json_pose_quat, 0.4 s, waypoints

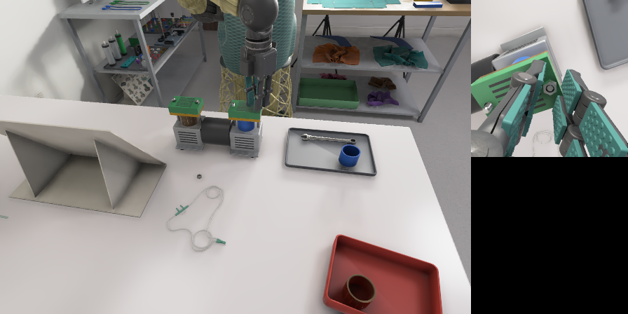R 761 70 182, 1 0 -100, 67 74 1, 20. Base. Camera 1402 114 603, -69 -13 -71, -13 99 -5
{"arm": {"position": [0.761, 0.070, 0.182], "rotation": [0.003, 0.362, 0.932, 0.002], "gripper": 0.020}, "base": [0.000, 0.000, 0.000]}

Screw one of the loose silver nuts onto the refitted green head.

{"arm": {"position": [0.761, 0.072, 0.180], "rotation": [0.004, -0.064, 0.998, 0.001]}, "base": [0.000, 0.000, -0.001]}
